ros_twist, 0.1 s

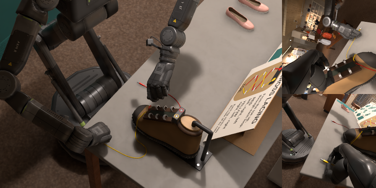R 371 -315 2, -16 0 -99, 0 100 0, 0, tips 18 37 106, 19 53 108, 6 43 71, -10 40 63, -22 39 57. L 492 -104 193, 47 -11 -88, -6 99 -16, 6, tips 17 -32 106, 18 -62 108, 6 -43 74, -10 -40 66, -21 -39 60. Base. Camera 1059 -810 1591, -38 40 -84, 69 72 3

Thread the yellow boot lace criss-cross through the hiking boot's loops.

right_twist: {linear: {x: -0.002, y: 0.000, z: 0.041}, angular: {x: 0.00, y: 0.00, z: 0.00}}
right_gripper: {position: 0.000}
right_thumb: {thumb_x: -0.008, thumb_y: 0.019, thumb_z: -0.007}
right_index: {index_x: -0.005, index_y: -0.020, index_z: -0.016}
right_middle: {middle_x: 0.000, middle_y: 0.000, middle_z: -0.019}
right_ring: {ring_x: 0.000, ring_y: -0.010, ring_z: -0.017}
right_little: {little_x: 0.000, little_y: 0.000, little_z: 0.000}
left_twist: {linear: {x: 0.000, y: 0.000, z: 0.000}, angular: {x: 0.00, y: 0.00, z: 0.00}}
left_gripper: {position: 0.006}
left_thumb: {thumb_x: 0.000, thumb_y: 0.000, thumb_z: 0.000}
left_index: {index_x: 0.000, index_y: 0.000, index_z: 0.000}
left_middle: {middle_x: 0.000, middle_y: 0.000, middle_z: 0.000}
left_ring: {ring_x: 0.000, ring_y: 0.000, ring_z: 0.000}
left_little: {little_x: 0.000, little_y: 0.000, little_z: 0.000}
cmd_vel: {linear: {x: 0.000, y: 0.000}, angular: {z: 0.00}}
